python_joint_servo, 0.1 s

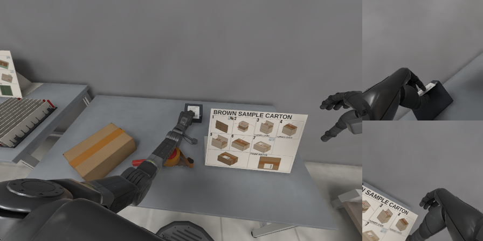R joints 55 65 -41 123 42 -59 46, 519 -262 402, 49 9 -87, 85 15 50, 86, tips 29 -29 116, 21 72 126, 4 72 125, -13 73 122, -27 75 110. L joints 25 4 -8 51 7 15 0, 675 198 78, 81 -5 -59, -59 4 -81, 3, tips 15 -34 125, 16 -59 126, 6 -44 74, -10 -40 66, -21 -39 59. Torso joints 368. Base. Head 22 46. Camera 68 29 701, 64 26 -72, 38 -93 0
right.servo_j([0.956, 1.140, -0.721, 2.146, 0.730, -1.032, 0.795])
right.gripper.move(0.086)
right.move_thumb(0.029, -0.029, 0.116)
right.move_index(0.021, 0.072, 0.126)
right.move_middle(0.004, 0.072, 0.125)
right.move_ring(-0.013, 0.073, 0.122)
right.move_little(-0.027, 0.075, 0.110)
left.servo_j([0.443, 0.073, -0.138, 0.896, 0.118, 0.260, 0.007])
left.gripper.move(0.003)
left.move_thumb(0.015, -0.034, 0.125)
left.move_index(0.016, -0.059, 0.126)
left.move_middle(0.006, -0.044, 0.074)
left.move_ring(-0.010, -0.040, 0.066)
left.move_little(-0.021, -0.039, 0.059)
torso.move(0.368)
base.move(0.000, 0.000, 0.000)
head.move(0.385, 0.803)

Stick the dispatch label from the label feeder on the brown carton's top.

right.gripper.move(0.085)
right.move_thumb(0.029, -0.029, 0.115)
right.move_index(0.021, 0.072, 0.125)
left.gripper.move(0.000)
left.move_thumb(0.015, -0.040, 0.125)
left.move_index(0.017, -0.053, 0.126)
left.move_middle(0.006, -0.044, 0.075)
left.move_little(-0.021, -0.039, 0.060)
